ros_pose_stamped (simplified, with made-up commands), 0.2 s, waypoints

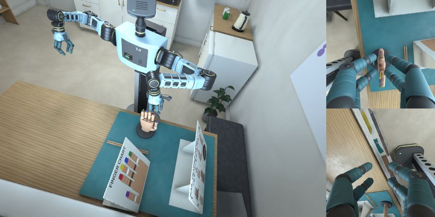R 283 -441 291, 17 13 -98, -98 15 -15, 31, tips 19 -24 131, 19 24 131, -19 23 131, -19 -24 131. L 358 317 278, -2 23 -97, 99 13 1, 15, tips 18 16 131, 19 -16 131, -19 -16 131, -19 15 131. Base. Camera 911 508 1051, -59 -17 -79, -45 88 15
right_pose: {position: {x: 0.2832, y: -0.4412, z: 0.2906}, orientation: {x: -0.652, y: 0.751, z: -0.009, w: 0.107}}
right_gripper: {position: 0.0312}
right_thumb: {thumb_x: 0.0186, thumb_y: -0.0238, thumb_z: 0.1307}
right_index: {index_x: 0.0186, index_y: 0.0236, index_z: 0.1309}
right_middle: {middle_x: -0.0186, middle_y: 0.0235, middle_z: 0.1308}
right_ring: {ring_x: -0.0186, ring_y: -0.0235, ring_z: 0.1310}
left_pose: {position: {x: 0.3583, y: 0.3173, z: 0.2779}, orientation: {x: -0.656, y: -0.746, z: -0.082, w: 0.083}}
left_gripper: {position: 0.0154}
left_thumb: {thumb_x: 0.0182, thumb_y: 0.0159, thumb_z: 0.1314}
left_index: {index_x: 0.0186, index_y: -0.0157, index_z: 0.1309}
left_middle: {middle_x: -0.0186, middle_y: -0.0158, middle_z: 0.1310}
left_ring: {ring_x: -0.0186, ring_y: 0.0153, ring_z: 0.1313}
base: {forward: 0.0000, left: 0.0000, turn_left: 0.000}

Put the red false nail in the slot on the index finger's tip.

right_pose: {position: {x: 0.2831, y: -0.4414, z: 0.2906}, orientation: {x: -0.652, y: 0.751, z: -0.009, w: 0.108}}
right_gripper: {position: 0.0317}
right_thumb: {thumb_x: 0.0186, thumb_y: -0.0245, thumb_z: 0.1307}
right_index: {index_x: 0.0186, index_y: 0.0238, index_z: 0.1309}
right_middle: {middle_x: -0.0186, middle_y: 0.0238, middle_z: 0.1309}
right_ring: {ring_x: -0.0186, ring_y: -0.0236, ring_z: 0.1309}
left_pose: {position: {x: 0.3603, y: 0.2965, z: 0.3433}, orientation: {x: -0.659, y: -0.749, z: -0.049, w: 0.052}}
left_gripper: {position: 0.0144}
left_thumb: {thumb_x: 0.0182, thumb_y: 0.0154, thumb_z: 0.1317}
left_index: {index_x: 0.0186, index_y: -0.0152, index_z: 0.1311}
left_middle: {middle_x: -0.0186, middle_y: -0.0165, middle_z: 0.1317}
left_ring: {ring_x: -0.0186, ring_y: 0.0156, ring_z: 0.1313}
